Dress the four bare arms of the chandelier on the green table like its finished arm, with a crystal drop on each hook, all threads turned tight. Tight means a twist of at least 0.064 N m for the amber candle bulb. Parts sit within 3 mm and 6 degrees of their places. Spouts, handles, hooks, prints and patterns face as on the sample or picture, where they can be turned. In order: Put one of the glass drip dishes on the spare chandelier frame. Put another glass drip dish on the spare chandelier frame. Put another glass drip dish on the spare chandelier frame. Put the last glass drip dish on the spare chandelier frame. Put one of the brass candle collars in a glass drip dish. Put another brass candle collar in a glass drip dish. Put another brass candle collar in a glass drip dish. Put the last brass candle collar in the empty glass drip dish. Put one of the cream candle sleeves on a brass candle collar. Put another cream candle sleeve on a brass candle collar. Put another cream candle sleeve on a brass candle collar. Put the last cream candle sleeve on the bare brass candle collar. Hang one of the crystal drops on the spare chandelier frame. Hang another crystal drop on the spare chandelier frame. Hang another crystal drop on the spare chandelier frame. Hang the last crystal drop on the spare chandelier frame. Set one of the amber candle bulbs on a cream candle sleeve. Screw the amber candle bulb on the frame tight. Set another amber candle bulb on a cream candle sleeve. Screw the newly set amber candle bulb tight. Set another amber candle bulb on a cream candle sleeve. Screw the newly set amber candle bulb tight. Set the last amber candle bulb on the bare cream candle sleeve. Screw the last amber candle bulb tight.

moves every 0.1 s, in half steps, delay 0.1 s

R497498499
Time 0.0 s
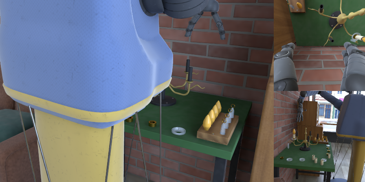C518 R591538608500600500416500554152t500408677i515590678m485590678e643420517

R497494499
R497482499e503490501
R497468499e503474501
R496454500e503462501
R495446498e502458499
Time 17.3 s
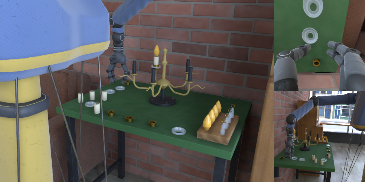C518 R478615662500600500416500554053t500461677i515536678m485536678e528476582

R511474459
R510480457e535484489
R511486459e531486489
R506492467
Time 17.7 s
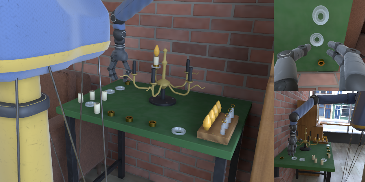C518 R480611654500600500416500554052t500462677i515536678m485536678e537471579

R504494479
R499498489
hold
hold
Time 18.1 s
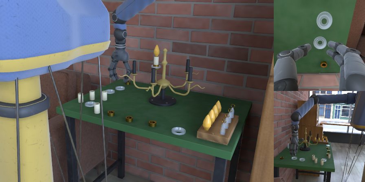C518 R481610650500600500416500554052t500462677i515536678m485536678e541470577

hold
R500500500t500493500i500508500m500508500
R500504500t500484500i500516500m500516500
R498506501
R496506500
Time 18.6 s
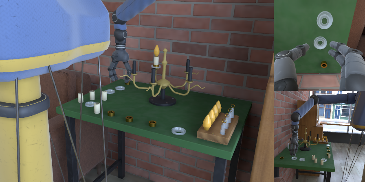C518 R481611650500600500416500554072t500452677i515546679m485546679e541470577

R497506499
R498506501
R498504501
hold
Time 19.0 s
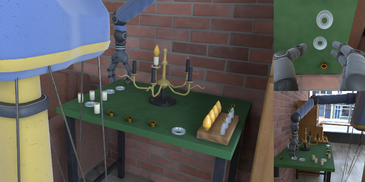C518 R481613651500600500416500554083t500446677i515552678m485552678e540472578

hold
hold
R497510499t500505500i500495500m500495500
R497522499
R496530498
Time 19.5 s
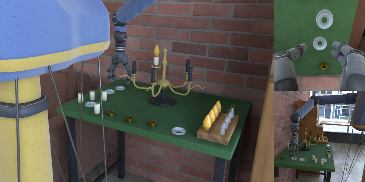C518 R481615651500600500416500554080t500448677i515550678m485550678e540472578

R497528499t500505500i500495500m500495500
R497528499t500505500i500495500m500495500
R496524498501500502500t500505500i500495500m500495500
R498518497t500505500i500495500m500495500
